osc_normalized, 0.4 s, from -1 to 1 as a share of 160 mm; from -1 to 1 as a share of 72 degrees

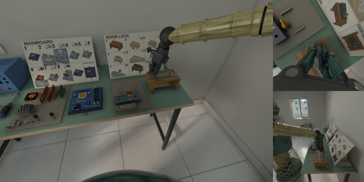R 794 9 916, 12 23 -97, 88 -47 0, 14. Camera 132 13 1343, 73 12 -68, 16 -99 0

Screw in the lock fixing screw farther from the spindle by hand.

[-0.068, 0.000, 0.001, 0.004, -0.002, 0.578, 0.75]
